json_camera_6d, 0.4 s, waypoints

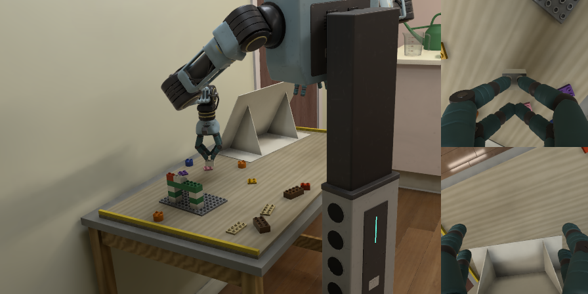R 343 -218 1861, 7 94 32, -79 25 -55, 112, tips 19 -66 131, 19 66 131, -19 66 131, -19 -66 131. L -38 26 1786, 6 94 33, -99 2 13, 8, tips 19 11 131, 19 -12 131, -19 -5 129, -19 6 129. Base. Camera 1465, -7 -94 -32
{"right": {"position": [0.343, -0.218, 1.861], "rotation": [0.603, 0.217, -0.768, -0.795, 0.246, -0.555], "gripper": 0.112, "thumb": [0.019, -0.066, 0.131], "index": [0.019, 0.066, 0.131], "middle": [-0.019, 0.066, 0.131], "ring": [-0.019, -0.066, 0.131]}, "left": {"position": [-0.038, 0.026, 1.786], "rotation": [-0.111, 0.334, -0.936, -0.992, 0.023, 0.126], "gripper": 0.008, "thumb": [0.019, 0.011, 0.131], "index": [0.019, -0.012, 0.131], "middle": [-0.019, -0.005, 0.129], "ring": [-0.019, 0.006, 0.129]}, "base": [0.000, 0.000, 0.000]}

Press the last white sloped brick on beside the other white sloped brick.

{"right": {"position": [0.342, -0.218, 1.860], "rotation": [0.603, 0.217, -0.768, -0.795, 0.246, -0.554], "gripper": 0.112, "thumb": [0.019, -0.066, 0.131], "index": [0.019, 0.066, 0.131], "middle": [-0.019, 0.066, 0.131], "ring": [-0.019, -0.066, 0.131]}, "left": {"position": [-0.081, 0.023, 1.634], "rotation": [-0.422, 0.319, -0.848, -0.904, -0.076, 0.422], "gripper": 0.000, "thumb": [0.019, 0.000, 0.126], "index": [0.019, 0.006, 0.122], "middle": [-0.019, 0.006, 0.123], "ring": [-0.019, -0.005, 0.123]}, "base": [0.000, 0.000, 0.000]}
